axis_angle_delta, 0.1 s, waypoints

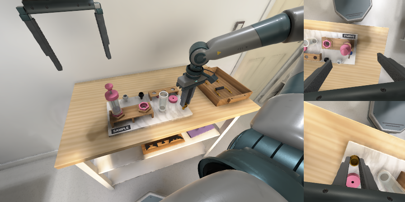R 408 -418 949, 0 0 -100, 4 100 0, 25. L 521 -48 1230, 0 0 -100, 0 100 0, 128. Base. Camera 124 -45 1393, 61 -37 -70, -52 -86 0

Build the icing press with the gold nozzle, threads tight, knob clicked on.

right position: -0.3 0.7 1.0; rotation: 0.63 0.77 -0.08 0.3; gripper: 2.2
left position: 0.0 0.0 0.0; rotation: -0.76 -0.64 -0.06 0.1
